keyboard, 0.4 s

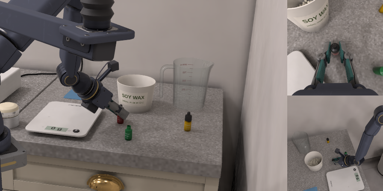R -40 531 1276, 58 64 50, 65 0 -76, 19. Camera 566, 2 35 94, 100 -5 0

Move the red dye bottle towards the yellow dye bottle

> r15 x6
